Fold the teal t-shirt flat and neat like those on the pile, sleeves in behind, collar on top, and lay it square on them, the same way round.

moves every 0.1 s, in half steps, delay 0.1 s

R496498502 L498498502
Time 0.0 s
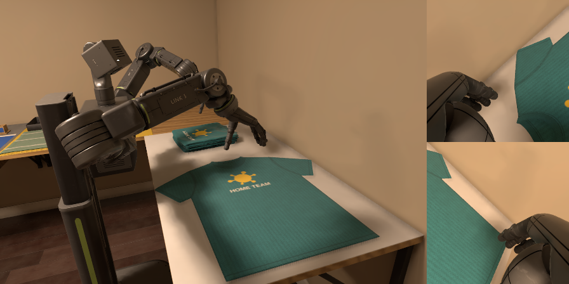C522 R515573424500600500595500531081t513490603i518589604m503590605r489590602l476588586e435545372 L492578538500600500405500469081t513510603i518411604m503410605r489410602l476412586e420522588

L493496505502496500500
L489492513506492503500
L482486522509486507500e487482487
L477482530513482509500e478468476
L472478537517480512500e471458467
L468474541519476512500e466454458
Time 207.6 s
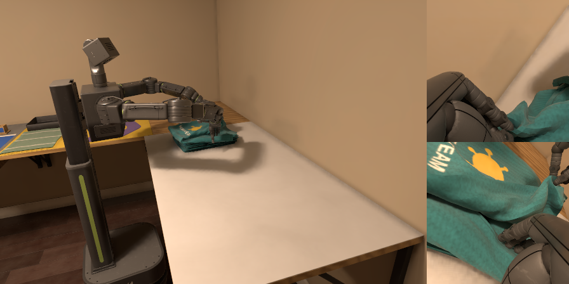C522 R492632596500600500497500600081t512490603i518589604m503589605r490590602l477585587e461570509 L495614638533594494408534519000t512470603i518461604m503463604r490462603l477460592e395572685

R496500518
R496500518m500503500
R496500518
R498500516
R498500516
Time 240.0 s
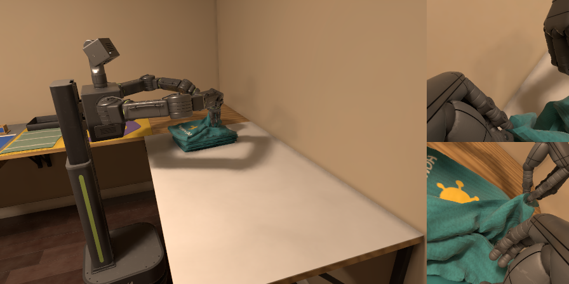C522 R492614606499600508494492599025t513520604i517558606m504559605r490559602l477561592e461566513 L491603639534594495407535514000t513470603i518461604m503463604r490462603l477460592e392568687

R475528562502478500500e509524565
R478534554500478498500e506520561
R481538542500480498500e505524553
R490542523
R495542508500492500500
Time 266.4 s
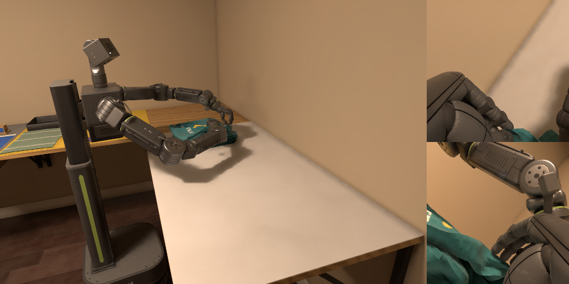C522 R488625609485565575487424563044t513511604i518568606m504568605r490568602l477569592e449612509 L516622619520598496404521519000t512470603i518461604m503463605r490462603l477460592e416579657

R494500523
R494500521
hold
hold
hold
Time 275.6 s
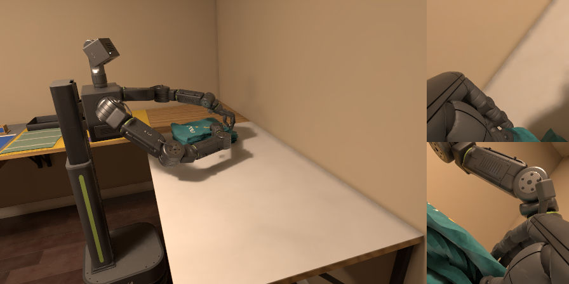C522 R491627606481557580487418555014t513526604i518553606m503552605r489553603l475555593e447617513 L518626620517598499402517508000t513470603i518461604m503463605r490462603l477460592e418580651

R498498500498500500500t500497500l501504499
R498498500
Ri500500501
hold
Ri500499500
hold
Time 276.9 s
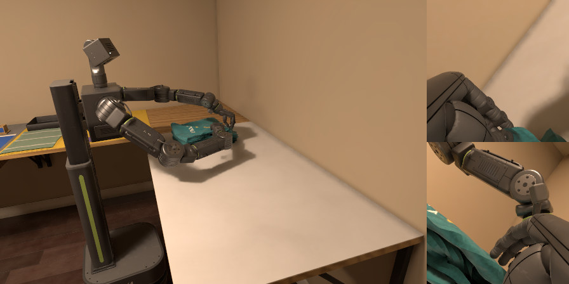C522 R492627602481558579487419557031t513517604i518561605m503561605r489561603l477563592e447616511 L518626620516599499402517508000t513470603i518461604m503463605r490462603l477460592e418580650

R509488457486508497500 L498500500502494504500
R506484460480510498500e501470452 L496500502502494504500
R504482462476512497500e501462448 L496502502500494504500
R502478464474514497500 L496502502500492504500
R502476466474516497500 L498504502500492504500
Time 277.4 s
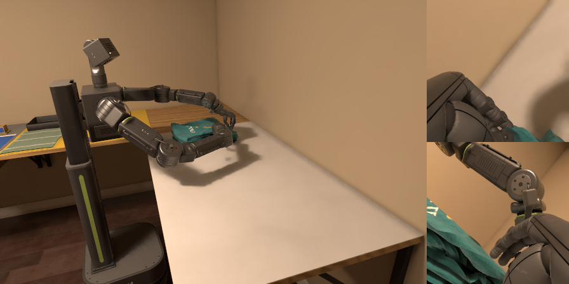C522 R495624592487568573489426567031t513517604i518561605m503561605r489561603l477563592e447612502 L518626620514599499401514503000t513470603i518461604m503463605r490462603l477460592e419580649

R501476468474516497500 L498504500500492504500
R501474470474516497500 L498504500500492504500
R499472476474514497500 L498504502500492504500
R496472481474514497500 L498506502
R495472487476512497500 L498506502502494502500
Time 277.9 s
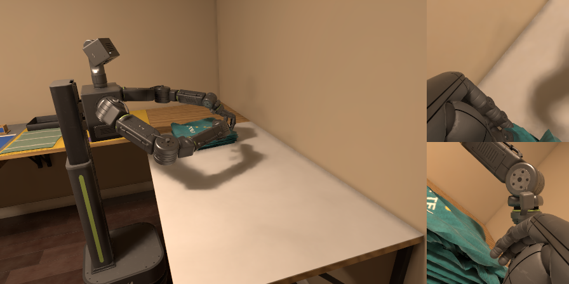C522 R496620585496580560496440580031t513517604i518561605m503561605r489561603l477563592e446603492 L519628619511599500401511498000t513470603i518461604m503463605r490462603l477460592e420580646

R495474491478512498500 L498506502502494502500
R494476495482510498500
R492480497484508498500 L496504502500496502500
hold
R496492500
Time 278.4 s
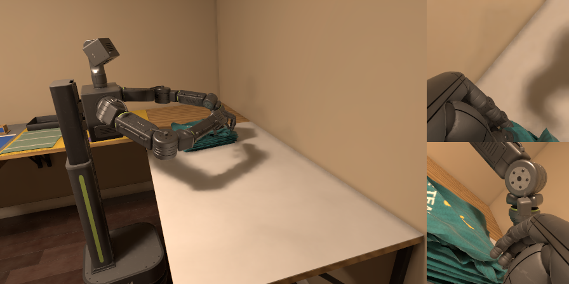C522 R495616583500587549501451587031t513517604i518561605m503561605r489561603l477563592e447595487 L519629620509600501401509495000t513470603i518461604m503463605r490462603l477460592e420580643

hold
hold
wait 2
L498498500t503476489i498513493m501504497r499497500l499498500
Lt501491497i500496501m500491501r499487501l497490501
L500498502t500510501i500479502m500476503r498475502l498475501
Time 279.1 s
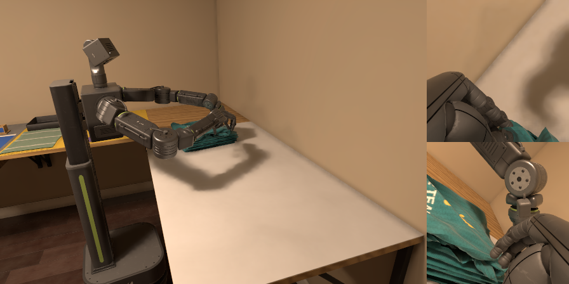C522 R495615583501588547502453588031t513517604i518561605m503561605r489561603l477563592e447594487 L519629620509600501401509494000t513470603i518461605m503463605r490462603l477460592e420580643

L500496502t500518501i500474501m501475501r500474501l500476500
L502496504t500522502i499479499m501481500r501484499
Lt500513501l502493498
L500496502t500505500i500497499r501499498
L500496502m500499499
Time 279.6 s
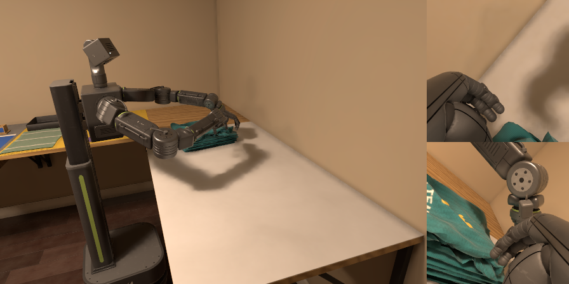C522 R495615583501588547502453588031t513517604i518561605m503561605r489561603l477563592e447594487 L520629620509600501401509494040t513487605i517434605m503435606r489435603l476434592e421580642

L500496502t500499500i500501500
L500496502
L500498502
L500498502
L498498502
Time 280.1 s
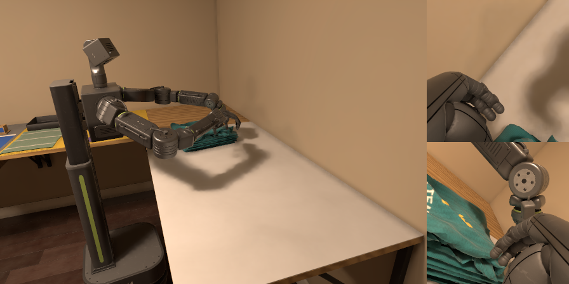C522 R495615583501588547502453588031t513517604i518561605m503561605r489561603l477563592e447594487 L521628620509600501401509494039t513487605i517435605m503435605r490435602l476433592e421580640

hold
hold
hold
hold
L494498501
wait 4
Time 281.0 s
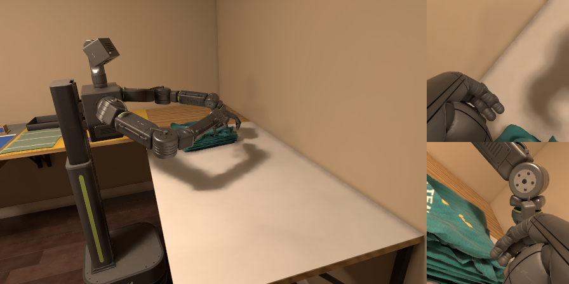C522 R495615583501588547502453588031t513517604i518561605m503561605r489561603l477563592e447594487 L521628620509600501401509494039t513487605i517435605m503435605r490435602l476433592e421580639

L494494501
R496494500498502500500 L496480502
R494488499494504501500 L496462504500500498500
R492484499492508501500 L495448506498500496500
R490480497490508501500 L493440507499500494500
R490478497490510501500 L491436511
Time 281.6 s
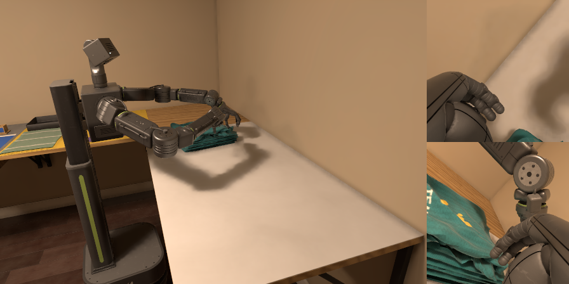C522 R495614583502590545504455589031t513517604i518561605m503561605r489561603l477563592e447593487 L521623621510599501401510494039t513487605i517435605m503435605r490435602l476433592e421578641

R490476497490510501500 L487434513500502496500
R486474497490510501500 L480434516500504498500
R486472497488510501500e500488496 L472432521500506498500e485464549
R484466496488510501500e503466492 L459430528500508498500
R482462498490510501500e503464492 L448426533500508498500
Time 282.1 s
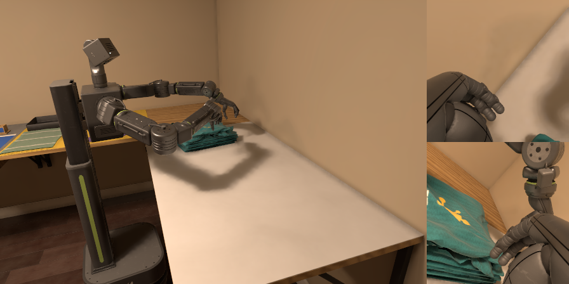C522 R493610582504592538510461592031t513517604i518561605m503561605r489561603l477563592e447589485 L519611623512599500401512496039t513487605i517435605m503435605r490435602l476433592e419572649

R480458496490512501500e503462492 L436426539500508500500
R478456496490512503500 L425426542498508500500
R477454494490512503500 L417426546498508500500
R476450496490512503500 L408426549500508500500
R472448495490512503500 L404430552500508500500
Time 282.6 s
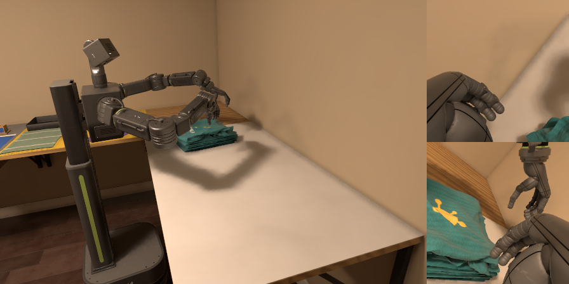C522 R490601580505595530519469593031t513517604i518561605m503561605r489561603l477563592e447582483 L505595631514599499401514502039t513487605i517435605m503435605r490435602l476433592e411565666

R473446493490512503500 L400434552500508500500e427472581
R471444493488514503500 L402440552500510502500e426474573
R471444493488514503500 L402444550
R469444493488514503500 L404448548500508504500
R469446493490512503500 L405450546499508506500
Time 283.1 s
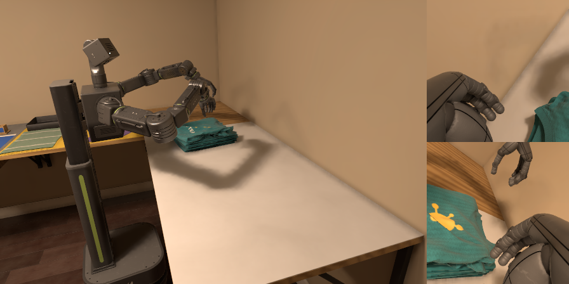C522 R484591579506597522528477593031t513517604i518561605m503561605r489561603l477563592e447576482 L486583641514599499401514507039t513487605i517435605m503435605r490435602l476433592e396559682

R469446493490512503500 L405454544499508508500
R469450493490512503500 L405456542501506508500
R469450493490512503500 L405456542501506508500e424474536
R467454492489512505500 L403458540501506508500e420468532
R466454494489512505500e505466511 L403460540501506508500e417462527
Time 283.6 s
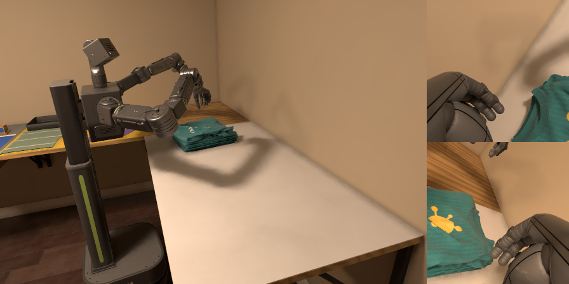C522 R479580577506599514537485592031t513517604i518561605m503561605r489561603l477563592e448571483 L467574650510599499401510512039t513487605i517435605m503435605r490435602l476433592e381556692

R466456494489512505500e503458508 L403464538501506508500e415472525
R468458495491510505500e499452506 L405468538501506508500e415474521
R471460493491510505500e496452504 L408472535e418482517
R471464493492510503500e494454503 L410474533499504506500e418484514
R471464493492510503500e494456503 L412478531499504506500e422492512
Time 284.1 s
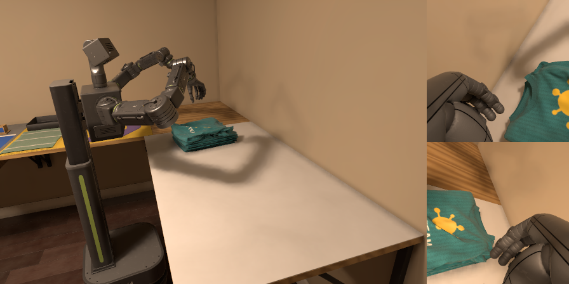C522 R472572575503600507544492589031t513517604i518561605m503561605r489561603l477563592e448563484 L448567657506600500401506515039t513487605i517435605m503435605r490435602l476433592e363550697

R470468495492508503500e493460505 L416480529499504506500e427492508
R472468495494508503500e495464506 L421484528499504506500e433498505
R474472495494508503500e495468506 L427486525501504506500e437500503
R476474496494506503500e495470506 L431488523501504506500e443504502
R478476496496506504500e495472506 L436490519501504506500e449510503
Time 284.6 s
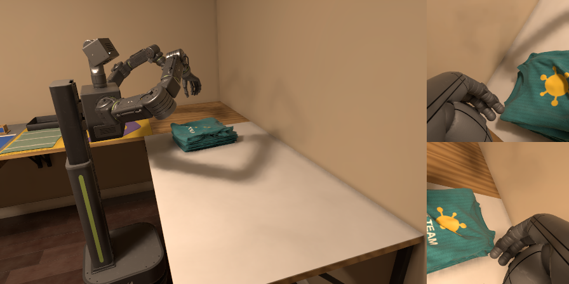C522 R467566574501600503549497587031t513517604i518561605m503561605r489561603l477563592e447555485 L434564663503600499402503518039t513487605i517435605m503435605r490435602l476433592e348549699

R481480494496506502500e496476504 L444494518e458514502
R486484497 L461496512
R490492497498502500500 L479498506500502502500
hold
hold
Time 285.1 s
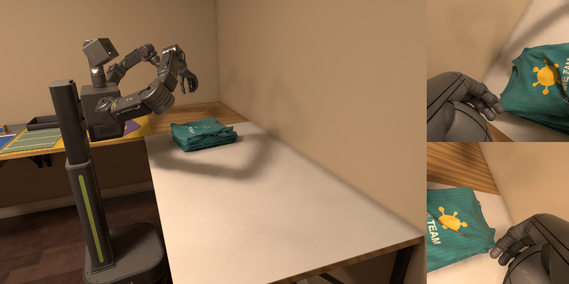C522 R464563574500600500553500585031t513517604i518561605m503561605r489561603l477563592e446551485 L424563666500600500402500519039t513487605i517435605m503435605r490435602l476433592e340551699

L498498498
hold
hold
hold
R498500498 L500500496
hold
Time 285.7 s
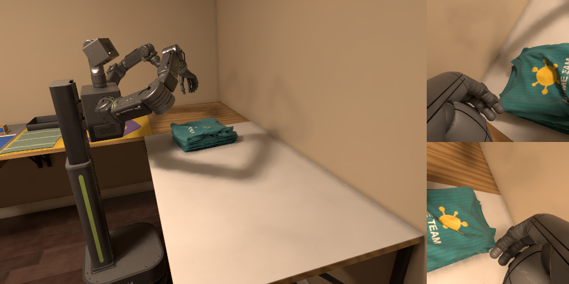C522 R464563573500600500552500585031t513517604i518561605m503561605r489561603l477563592e446551486 L423563666500600500402500520039t513487605i517435605m503435605r490434602l476433592e340551699

hold
L498498498
hold
R498498498
hold
R502504498t500494500i500506500m500506500r500506500l500507500 L500504502500500498500t500505500i500495500m500495500r500495500l501497500
R508514501504498498500t500491500i500509500m500509500r500509500l500509500e497504494 L505514507498502496500
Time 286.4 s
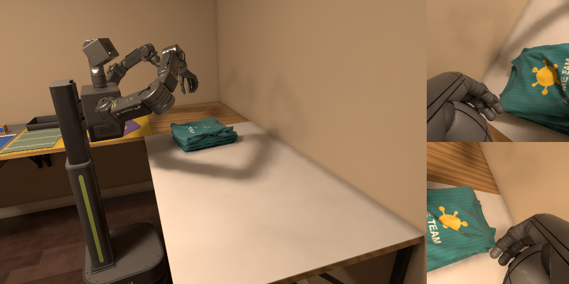C522 R464563573500600500552500585031t513517604i518561605m503561605r489561603l477563592e446551485 L424563666500600500402500520039t513487605i517435605m503435605r490434602l476433592e340551699

R516526504506496497500 L511524513497504494500t500504500
R521532506509494495500 L516532518497506490500l500498500
R525540507511492495500 L520538522497506488500
R529544509513492495500 L524542525497508488500
R533548510513492493500 L527548527495508485500l500499500
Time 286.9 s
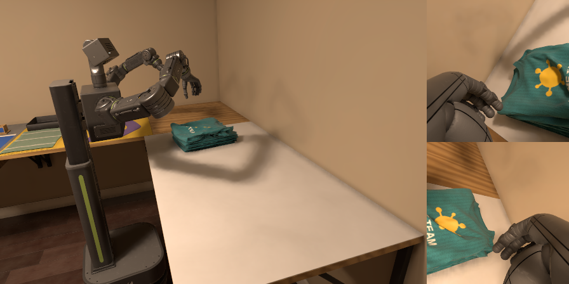C522 R468569575502600504549495587048t513509604i518570605m503570605r489570603l476571592e446553484 L427568669505600498403506523049t513491605i517430605m503430605r490430602l477429592e338555700

R535550512515492494500 L529552527495510485500
R539554512515490492500 L531554527496510483500
R541556514517490492500 L535556528496510483500
R543560515517488492500 L537558528496510481500
R544560517517488492500 L541560528496510481500
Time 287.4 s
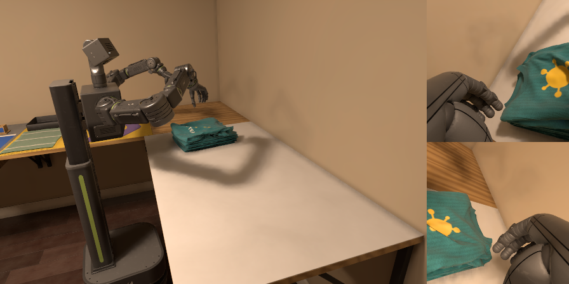C522 R475578577506599514544485589049t513509604i518570605m503570605r489570603l476572592e446560481 L433578674514599494405515529049t513491605i517430605m503430605r490430602l477428592e336561701

R546560517517488492500 L541560526496510481500
R546560517517490490500 L544560525494510481500
R546560517519490490500e506528505 L544560521494510481500
R546560517521490492500 L546558519492512479500
R544558519521488492500 L544556517492512479500
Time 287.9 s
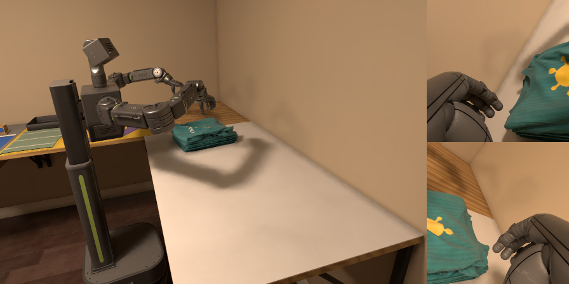C522 R486591582510596527534471589049t513509604i518570605m503570605r489570603l476572592e446568481 L443591680527596488411529535049t513491605i517430605m503430605r490430602l477428592e338565702

R542556519521488492500 L544554517490512479500
R542552521521488492500 L543552517490512479500
R540548518521490492500 L543548517492510481500
R538544518519490494500 L539544514492510481500
R535540516517492494500 L537540514494508483500e538526502
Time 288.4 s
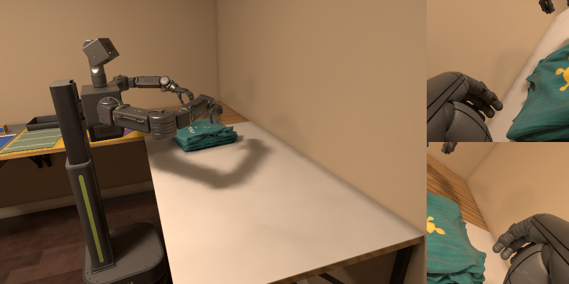C522 R495602587511590542525457587049t513509604i518570605m503570605r489570603l476572592e448575483 L453602683538590480420543540049t513491605i517430605m503430605r490430602l477428592e344569702

R531536515515492495500 L533536512494508485500
R527532515515492495500 L529532509493508487500
R519524512510494497500 L521524506495506489500
hold
L504504500
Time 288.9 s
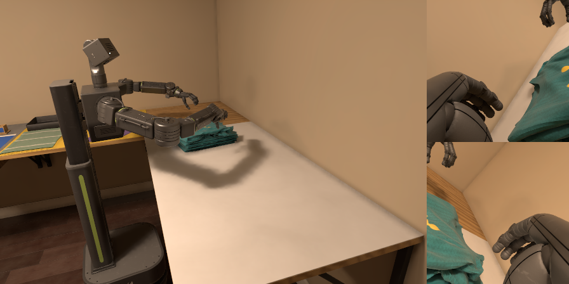C522 R501609591511585551519448583049t513509604i518570605m503570605r489570603l476572592e450583488 L460609685545585473426552543049t513491605i517430605m503430605r490430602l477428592e350575702

R498500498502500498500
R498498498
hold
hold
hold
hold
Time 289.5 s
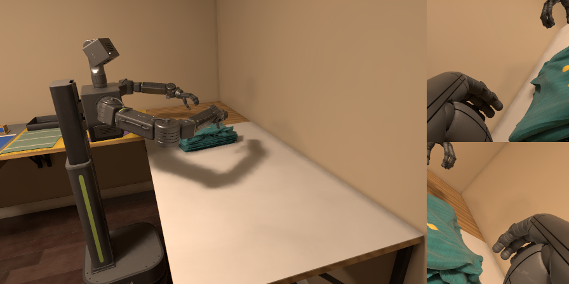C522 R501609591511585552519447583049t513509604i518570605m503570605r489570603l476572592e451584488 L460609685546585473427553543049t513491605i517430605m503430605r490430602l477428592e351576702

R500506502502498500500 L502504498498502498500
R504512504506498499500 L506512499497504494500e512526497
R507522509510496499500 L512522497495506491500e519536496
R509526511512494497500 L516528498493506489500e521542494
R511532513514494497500 L518530498493506487500e523546492
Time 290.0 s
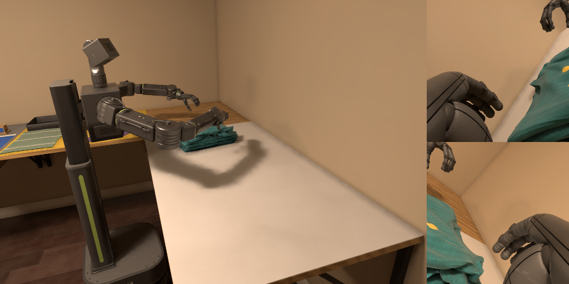C522 R502612592511583555517444581049t513509604i518570605m503570605r489570603l476572592e451587489 L462611685548583470429556543049t513491605i517430605m503430605r490430602l477428592e352578702

R510534515514492497500 L518532498491506487500e525554489
R512536515516492498500 L518536498491508487500e528560485
R514536516517492496500 L520538498491508487500e530562481
R512536515517494496500 L520536500491508487500e532562479
R511532513514494497500 L518532500491506487500
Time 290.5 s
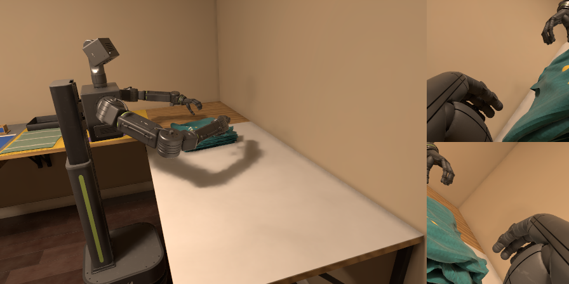C522 R505618595509577563512436576049t513509604i518570605m503570605r489570603l476572592e450597494 L466617685552577464436564543049t513491605i517430605m503430605r490430602l477428592e357589700

R509528511512496497500 L514528499493506487500
R507522509510496499500 L512524497495504489500
R503516506508498499500 L506516497
hold
hold
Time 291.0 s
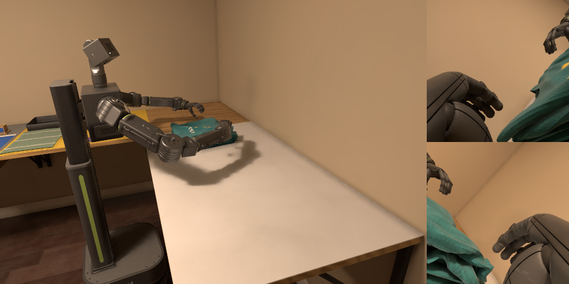C522 R507624598508571570509430571049t513509604i518570605m503570605r489570603l476572592e450605500 L469624685557571458443570543049t513491605i517430605m503430605r490430602l477428592e362597697

hold
hold
hold
L500498500
hold
hold
L500498498
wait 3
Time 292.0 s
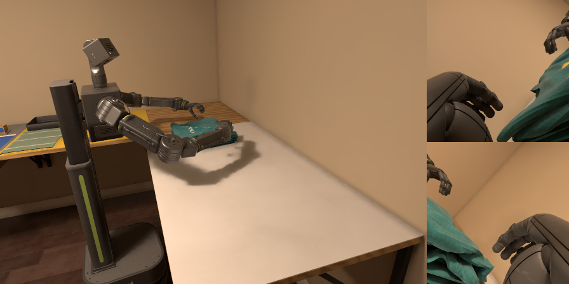C522 R507624598508571570509429570049t513509604i518570605m503570605r489570603l476572592e449606500 L470624685557571458443570543049t513491605i517430605m503430605r490430602l477428592e363598696

R502502502502500498500 L500502498498500498500
R504508504504500498500 L504508496496500496500e511522489
R505512511506500499500 L509514493495500493500e516532484
R507516513508500499500 L511518491495500493500e518536480
R508518515508500499500 L513520489495500493500e520536478
R508520517510500497500e496532540 L515520488493500491500
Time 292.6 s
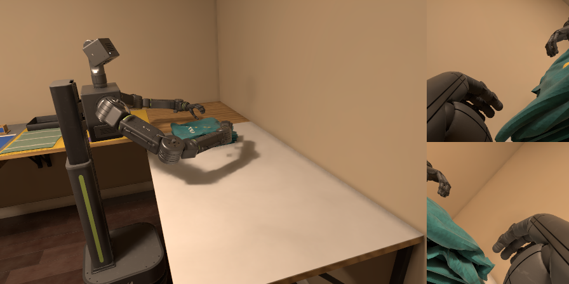C522 R508625599508569572508427568049t513509604i518570605m503570605r489570603l476572592e449608503 L471625684559568457445573541049t513491605i517430605m503430605r490430602l477428592e364601695

R508520521512500497500e495536546 L517520488493500491500
R508520523512500497500e493538550 L520520486491500489500
R507518525512500497500e493532552 L520518484491500489500e529536471
R505516525512500499500e493528552 L520516484493500491500e529536469
R503514524510500499500 L520510484495500493500
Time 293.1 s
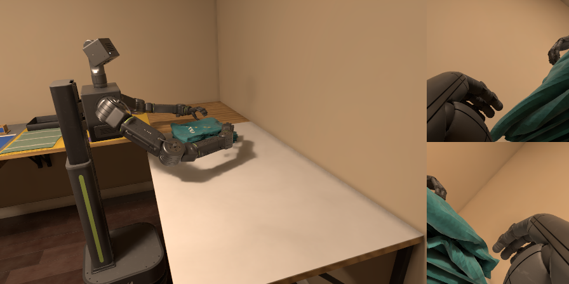C522 R510629604509563577507422562049t513509604i518570605m503570605r489570603l476572592e448615511 L475629682563562453450578537049t513491605i517430605m503430605r490430602l477428592e369608690

R501512524 L518508482496500496500
R501510524 L518506482
R501506524 L518504482e524514480
R500504522 L516502486e522512480
R498502518 L514500485e520512482
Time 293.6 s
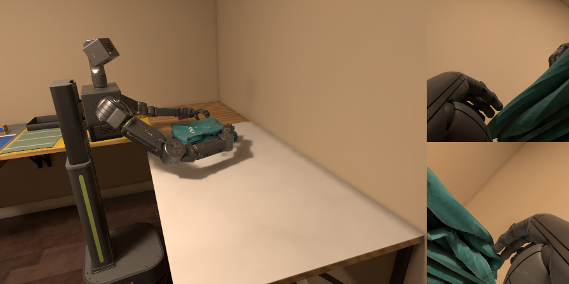C522 R511632609509559580506419559049t513509604i518570605m503570605r489570603l476572592e448618518 L479631679565559451453581535049t513491605i517430605m503430605r490430602l477428592e373612686

R499502512
hold
hold
hold
L498498498
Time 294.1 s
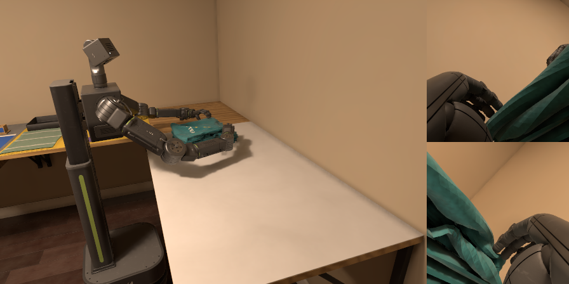C522 R511633612509559580506419559049t513509604i518570605m503570605r489570603l476572592e448618521 L481632677565559451453581535049t513491605i517430605m503430605r490430602l477428592e375614684

R496496502 L500498496
R496494504 L503498494
R495494506 L503496492e507508491
R495492506 L503494492e507510489
R495492506 L503492492e505510488
R495490506 L503492492e507506491
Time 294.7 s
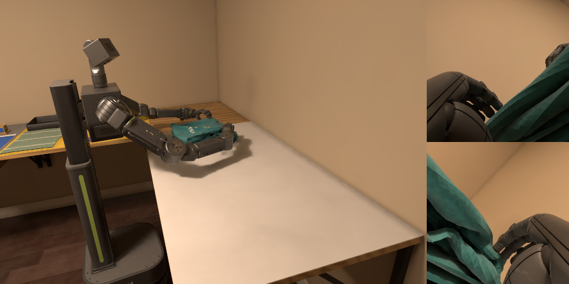C522 R511632613509559580507419559049t513509604i518570605m503570605r489570603l476572592e448618521 L482631676565559451453581535049t513491605i517430605m503430605r490430602l477428592e376615683

R496490504 L503490494e507504491
R498488504 L500490496e505504492
R498488502 L500488498
R498488502 L500490498
R498488502 L502488496
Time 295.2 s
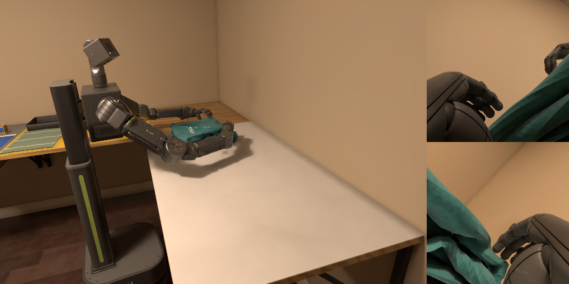C522 R511630614509559580506419559049t513509604i518570605m503570605r489570603l476572592e448617521 L483630675565559451453581535049t513491605i517430605m503430605r490430602l477428592e376616682

R498488502 L502488496
R500488504 L503488494
R499488506 L503490494
R499490508 L505490494502498500500
R497492508 L505492494
